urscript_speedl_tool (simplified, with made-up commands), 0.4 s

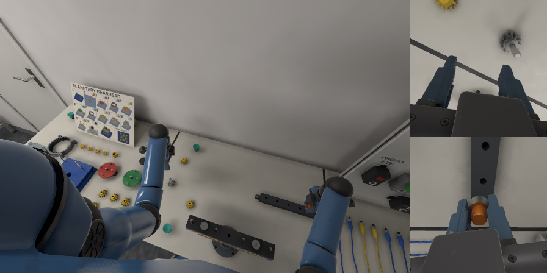R 453 822 260, 1 100 3, 9 -3 100, 26. L -184 792 467, 0 100 0, 3 0 -100, 58. Base. Camera 908, 0 78 62, 100 0 0

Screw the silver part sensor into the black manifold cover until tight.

right: speedl(in_tool([0.126, 0.006, -0.083, -0.09, -0.02, -0.68]), a=5)
right: rq_move(216)
left: speedl(in_tool([0.000, 0.000, 0.000, 0.00, 0.00, 0.00]), a=5)
left: rq_move(98)
set_base([0.000, 0.000, 0.000])
